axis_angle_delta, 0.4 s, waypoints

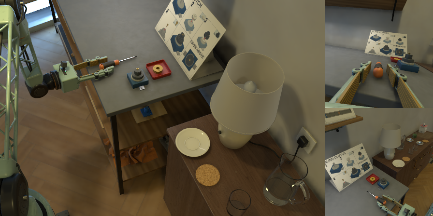R 533 700 21, 99 13 -9, 13 -99 0, 62. Camera 251 -539 1266, 27 56 -78, 92 -39 4

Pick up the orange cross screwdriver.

position: 0.0 0.0 0.0; rotation: 0.06 -0.82 -0.56 0.1; gripper: 2.2
